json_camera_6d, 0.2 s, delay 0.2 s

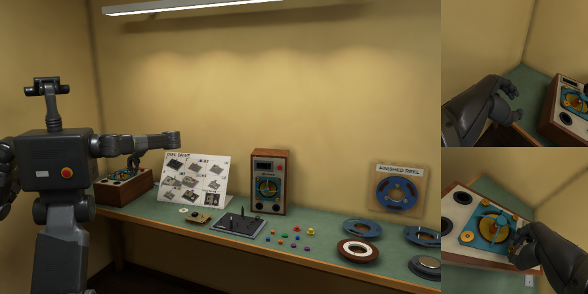R -529 148 2092, 3 96 27, -80 -14 59, 14, tips 15 33 123, 24 62 125, 6 62 125, -9 40 59, -21 39 53. L -873 127 1946, 66 59 47, 42 23 -88, 29, tips 15 -25 124, 24 -68 125, 6 -69 126, -10 -40 66, -21 -39 60. Base. Camera 836, -2 -96 -26
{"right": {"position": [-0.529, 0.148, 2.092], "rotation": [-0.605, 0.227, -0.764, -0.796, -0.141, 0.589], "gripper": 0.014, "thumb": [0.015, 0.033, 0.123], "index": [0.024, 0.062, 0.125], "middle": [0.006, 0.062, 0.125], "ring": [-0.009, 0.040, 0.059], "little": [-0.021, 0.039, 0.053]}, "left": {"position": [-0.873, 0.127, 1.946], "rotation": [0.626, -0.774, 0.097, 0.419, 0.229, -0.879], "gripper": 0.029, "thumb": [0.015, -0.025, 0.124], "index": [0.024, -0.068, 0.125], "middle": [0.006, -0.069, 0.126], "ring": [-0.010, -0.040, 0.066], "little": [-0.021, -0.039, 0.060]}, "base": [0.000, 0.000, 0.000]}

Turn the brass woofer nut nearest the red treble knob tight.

{"right": {"position": [-0.530, 0.148, 2.091], "rotation": [-0.926, 0.123, -0.358, -0.378, -0.235, 0.895], "gripper": 0.000, "thumb": [0.016, 0.043, 0.120], "index": [0.022, 0.055, 0.122], "middle": [0.006, 0.055, 0.122], "ring": [-0.010, 0.041, 0.057], "little": [-0.021, 0.040, 0.052]}, "left": {"position": [-0.873, 0.126, 1.947], "rotation": [0.626, -0.774, 0.097, 0.419, 0.230, -0.878], "gripper": 0.029, "thumb": [0.015, -0.024, 0.124], "index": [0.024, -0.068, 0.125], "middle": [0.006, -0.069, 0.126], "ring": [-0.010, -0.040, 0.066], "little": [-0.021, -0.039, 0.060]}, "base": [0.000, 0.000, 0.000]}
